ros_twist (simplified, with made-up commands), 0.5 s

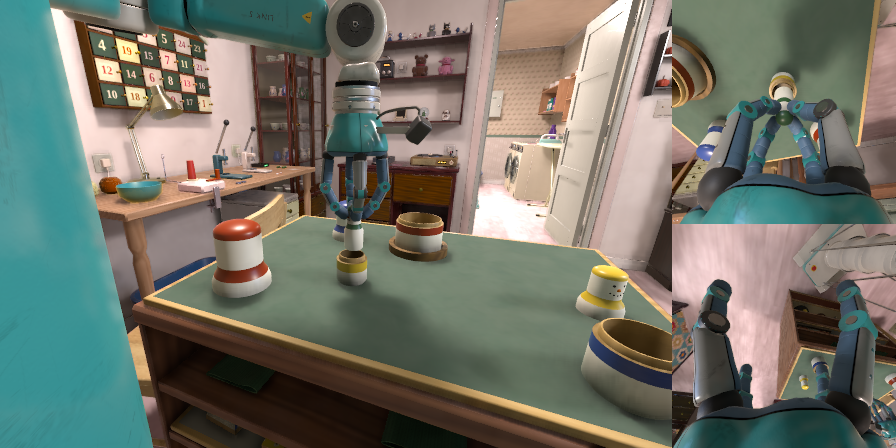R 347 -236 1239, 0 0 -100, 0 100 0, 126, tips 0 -73 123, 72 0 123, 0 72 123, -72 0 123. L 388 389 1095, 0 0 -100, -51 -86 0, 14, tips 0 14 122, 13 0 123, 0 -13 123, -14 0 123. Base. Head 54 17. Camera 131 76 1201, 56 77 -30, 81 -59 0

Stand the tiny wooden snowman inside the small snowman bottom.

right_twist: {linear: {x: 0.000, y: 0.000, z: 0.000}, angular: {x: 0.00, y: 0.00, z: 0.00}}
right_gripper: {position: 0.126}
right_thumb: {thumb_x: 0.000, thumb_y: 0.000, thumb_z: 0.000}
right_index: {index_x: 0.000, index_y: 0.000, index_z: 0.000}
right_middle: {middle_x: 0.000, middle_y: 0.000, middle_z: 0.000}
right_ring: {ring_x: 0.000, ring_y: 0.000, ring_z: 0.000}
left_twist: {linear: {x: 0.000, y: 0.005, z: -0.023}, angular: {x: 0.00, y: 0.00, z: 0.00}}
left_gripper: {position: 0.000}
left_thumb: {thumb_x: 0.000, thumb_y: 0.000, thumb_z: 0.000}
left_index: {index_x: 0.000, index_y: 0.000, index_z: 0.000}
left_middle: {middle_x: 0.000, middle_y: 0.000, middle_z: 0.000}
left_ring: {ring_x: 0.000, ring_y: 0.000, ring_z: 0.000}
cmd_vel: {linear: {x: 0.000, y: 0.000}, angular: {z: 0.000}}
head: {pan: 0.00, tilt: 0.00}
